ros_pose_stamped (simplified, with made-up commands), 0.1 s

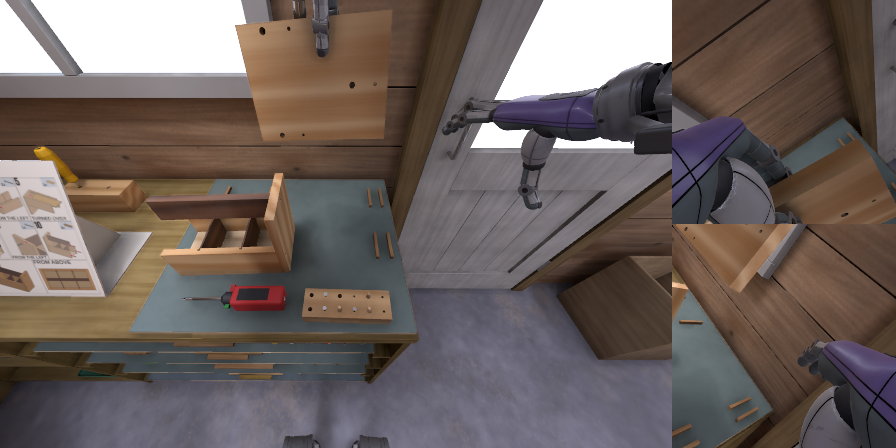R 456 -224 294, 20 6 -98, 85 48 21, 96, tips 15 -36 106, 21 130 107, 4 131 108, -12 131 104. L 517 20 438, -26 -4 -96, -97 2 26, 12, tips 14 -34 125, 24 -60 124, 10 -61 125, -11 -43 56. Base. Head 1 49. Camera 160 0 501, 66 1 -75, 1 -100 0
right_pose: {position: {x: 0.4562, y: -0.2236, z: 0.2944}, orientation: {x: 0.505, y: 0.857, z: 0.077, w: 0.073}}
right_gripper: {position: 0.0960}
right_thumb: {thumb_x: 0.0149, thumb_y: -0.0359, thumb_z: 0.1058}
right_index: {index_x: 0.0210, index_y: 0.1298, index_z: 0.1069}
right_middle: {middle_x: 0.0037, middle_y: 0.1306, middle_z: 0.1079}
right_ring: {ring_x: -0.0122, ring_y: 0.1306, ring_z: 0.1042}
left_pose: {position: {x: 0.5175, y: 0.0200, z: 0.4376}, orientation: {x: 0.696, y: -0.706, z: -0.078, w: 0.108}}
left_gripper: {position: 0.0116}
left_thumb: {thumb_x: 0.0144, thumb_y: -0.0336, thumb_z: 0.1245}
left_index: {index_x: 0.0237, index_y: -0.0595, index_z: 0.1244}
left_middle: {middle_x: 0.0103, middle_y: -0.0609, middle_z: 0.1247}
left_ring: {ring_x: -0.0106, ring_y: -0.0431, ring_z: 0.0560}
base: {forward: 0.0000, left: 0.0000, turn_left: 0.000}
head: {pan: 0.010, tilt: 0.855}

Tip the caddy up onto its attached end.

right_pose: {position: {x: 0.4451, y: -0.2393, z: 0.3221}, orientation: {x: 0.477, y: 0.878, z: 0.025, w: 0.022}}
right_index: {index_x: 0.0214, index_y: 0.1294, index_z: 0.1070}
right_middle: {middle_x: 0.0037, middle_y: 0.1307, middle_z: 0.1079}
left_pose: {position: {x: 0.5205, y: 0.0508, z: 0.4401}, orientation: {x: 0.690, y: -0.721, z: -0.022, w: 0.059}}
left_gripper: {position: 0.0000}
left_thumb: {thumb_x: 0.0207, thumb_y: -0.0706, thumb_z: 0.1065}
left_index: {index_x: 0.0206, index_y: -0.0439, index_z: 0.1182}
left_middle: {middle_x: 0.0053, middle_y: -0.0413, middle_z: 0.1149}
left_ring: {ring_x: -0.0106, ring_y: -0.0432, ring_z: 0.0560}
base: {forward: 0.0001, left: 0.0001, turn_left: 0.000}
